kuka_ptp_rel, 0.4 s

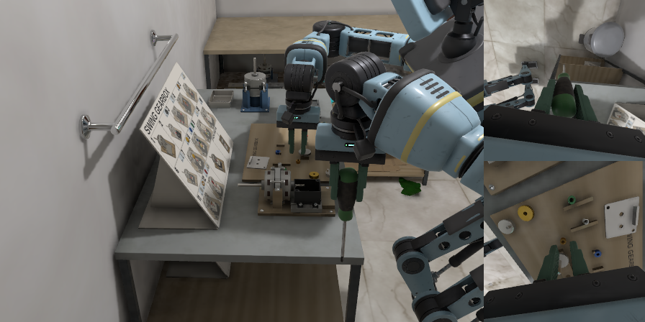R joints 127 35 -93 110 -89 88 -5, 482 -132 55, 0 0 -100, 98 -19 0, 20. L joints 157 66 -97 111 111 -107 126, 441 349 236, -1 0 -100, 98 -19 -1, 32. Torso joints 289. Base. Camera 596 1053 721, 3 -86 -51, -100 -2 -3

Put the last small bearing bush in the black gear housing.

R: PTP_REL {A1 -0.36, A2 -0.29, A3 -2.41, A4 0.22, A5 -1.27, A6 -2.39, A7 0.50}
R: GRIP(21.0)
L: PTP_REL {A1 0.18, A2 -0.05, A3 0.11, A4 -0.09, A5 0.12, A6 -0.18, A7 0.02}
L: GRIP(0.0)
SET_torso({t1 -1.5})
